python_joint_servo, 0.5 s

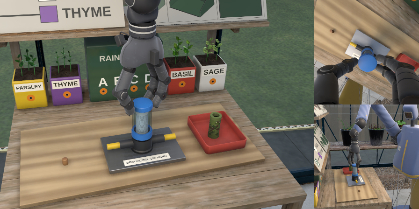R joints 144 0 -134 109 -33 39 -93, 660 107 166, 0 1 -100, 35 -94 -1, 47, tips 0 -35 177, 15 34 178, -15 35 178. Torso joints 467. Camera -59 382 648, 77 -34 -54, -39 -92 3
arm.servo_j([2.517, 0.006, -2.343, 1.894, -0.574, 0.687, -1.631])
arm.gripper.move(0.047)
arm.move_thumb(0.000, -0.035, 0.177)
arm.move_index(0.015, 0.034, 0.178)
arm.move_middle(-0.015, 0.035, 0.178)
torso.move(0.467)

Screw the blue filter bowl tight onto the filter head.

arm.servo_j([2.490, 0.030, -2.303, 1.889, -0.639, 0.678, -1.587])
arm.gripper.move(0.027)
arm.move_thumb(0.000, -0.009, 0.167)
arm.move_index(0.015, 0.014, 0.172)
arm.move_middle(-0.015, 0.014, 0.172)
